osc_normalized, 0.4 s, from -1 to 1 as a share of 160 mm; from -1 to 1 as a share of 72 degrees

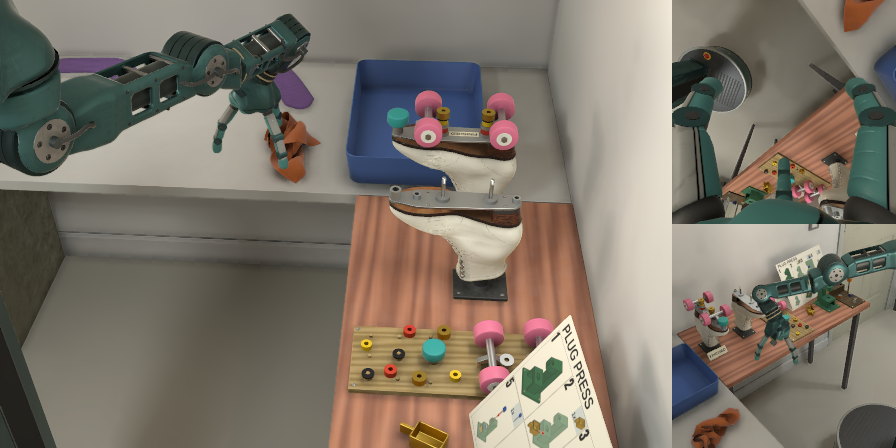R 394 451 241, 0 0 -100, 100 0 0, 148, tips 0 -84 153, 73 42 153, -73 42 153. Base. Camera 378 -1031 1261, 9 76 -64, 99 -13 -2

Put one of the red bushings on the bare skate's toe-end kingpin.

[0.005, -0.021, -0.072, -0.005, 0.005, -0.035, -0.93, 0.000, 0.044, 0.000, -0.037, -0.019, 0.000, 0.037, -0.019, 0.000, 0.000, 0.000, 0.000]
